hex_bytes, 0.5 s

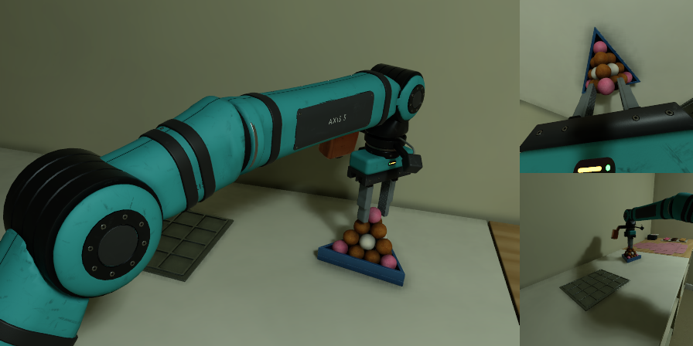R 228 452 823, 0 100 0, -85 0 -53, 39. Camera 558, 2 42 91, 100 -5 0

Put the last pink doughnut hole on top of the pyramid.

83A92D4E38007FE800821
